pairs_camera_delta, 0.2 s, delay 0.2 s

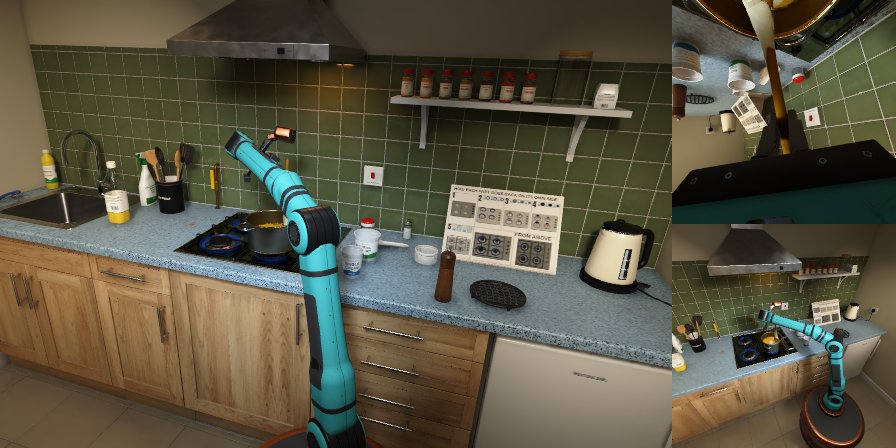R -179 -169 1616, 71 46 54, -45 -29 84, 13. Base. Camera 720, 3 -93 -36

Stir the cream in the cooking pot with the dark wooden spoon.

position x=-53 y=+6 z=-3 rotation rx=-1.1 ry=-2.6 rz=+8.7 grip=-13 | base forward=+0 left=+0 turn_left=+0.0
